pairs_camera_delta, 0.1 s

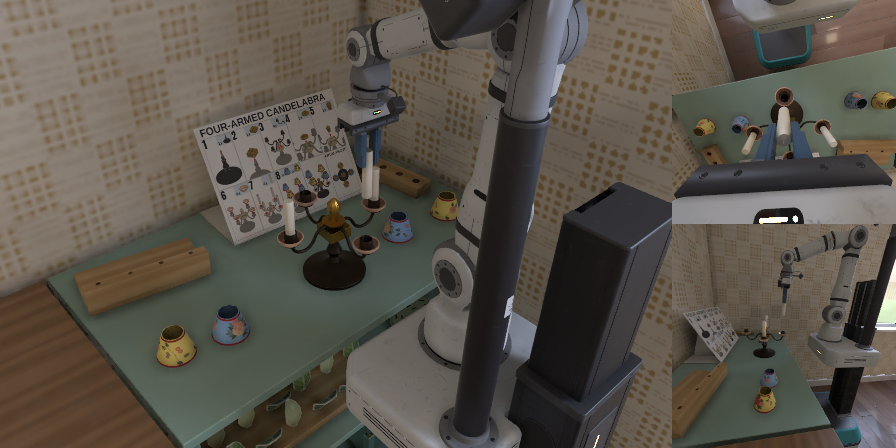R 61 -127 1217, 0 82 57, -81 33 -48, 20. Base. Camera 928, -1 -83 -56

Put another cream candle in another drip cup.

position x=-2 y=+45 z=+28 rotation rx=+0.0 ry=-1.2 rz=-0.8 grip=-4 | base forward=+0 left=+0 turn_left=+0.0
